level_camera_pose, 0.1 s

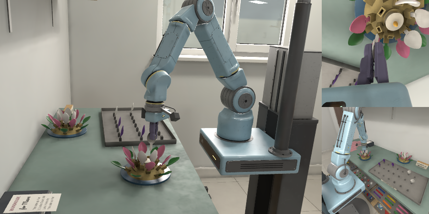R -10 386 1019, -1 100 -9, -50 -8 -86, 3. Base. Camera 508, 1 27 96, 100 -4 0
R498597505499600491450492414003 B500500500

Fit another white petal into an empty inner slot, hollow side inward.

R497599504500600491450492414000
